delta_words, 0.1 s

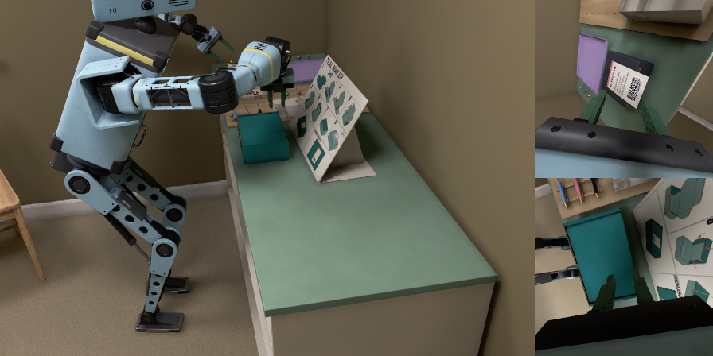R -2 743 1666, -2 97 24, 99 0 10, 30. L -218 784 2301, 68 72 13, -70 70 -15, 60. Base. Camera 918, -2 53 85, 100 5 0

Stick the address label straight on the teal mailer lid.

R left 1 L left 1 down 20 tipaway 2 cw 2 tipright 8 B500500500
